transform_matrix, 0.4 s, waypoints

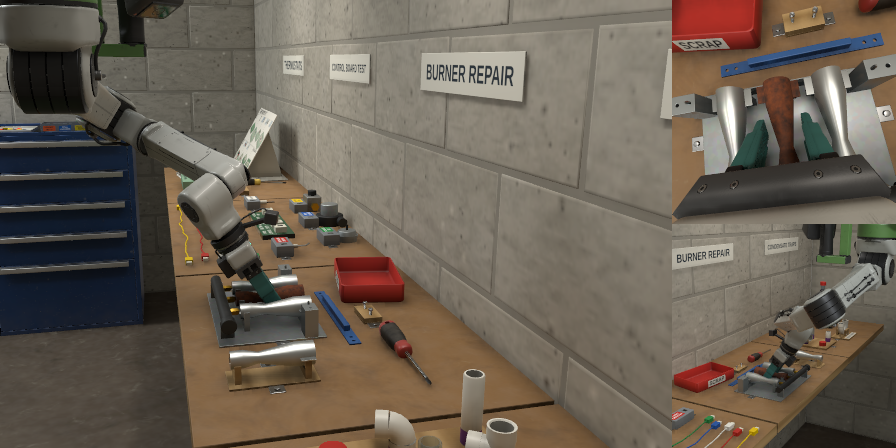R 670 112 39, 53 0 -85, 0 -100 0, 47. Base. Camera 476 -1125 481, 25 94 -23, 97 -25 1
matrix: 0.849 -0.002 0.528 0.670 0.000 -1.000 -0.004 0.112 0.528 0.003 -0.849 0.039; gripper: 0.047
base: 0.000 0.000 0.000

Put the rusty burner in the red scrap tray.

matrix: 0.850 -0.001 0.527 0.670 0.001 -1.000 -0.003 0.112 0.527 0.003 -0.850 0.039; gripper: 0.007
